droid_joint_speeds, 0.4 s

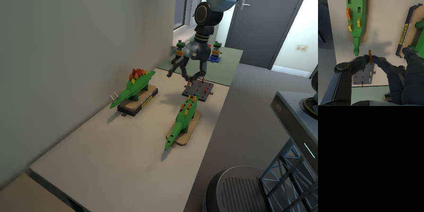R joints 1 17 -32 128 24 34 -33, 517 -235 181, 13 1 -99, 95 -30 12, 0, tips 0 -14 174, 30 95 176, 0 8 177, -30 98 175. Torso joints 481. Base. Camera 586 510 569, 8 -79 -61, -99 -12 2

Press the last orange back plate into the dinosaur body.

[-0.57, -0.10, 0.00, 0.04, -1.21, -0.04, 1.55, 1.00, 0.000, 0.000, 0.000, 0.000, 0.000, 0.000, 0.000, 0.000, 0.000, 0.000, 0.000, 0.000, 0.000, 0.000, 0.000, 0.000]
